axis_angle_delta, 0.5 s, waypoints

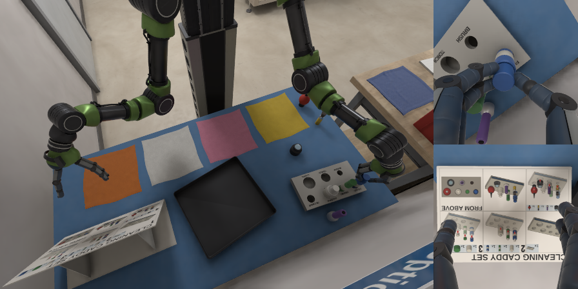R 388 -657 1057, 55 0 -83, -8 100 -5, 126, tips 0 -75 146, 12 74 147, -12 74 147. L 727 334 934, 0 0 -100, 79 61 0, 15, tips 0 16 144, 12 -17 146, -12 -17 146. Base. Camera 765 -294 1738, -44 15 -88, 37 93 -3

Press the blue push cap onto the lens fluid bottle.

right position: 0.1 0.0 0.0
left position: -0.2 0.0 -1.5; rotation: -0.28 0.95 0.13 0.4; gripper: 0.0; thumb: 0.0 -2.6 -1.3; index: 0.0 2.2 -1.0; middle: 0.0 2.4 -1.0
base: 0.0 0.0 0.0
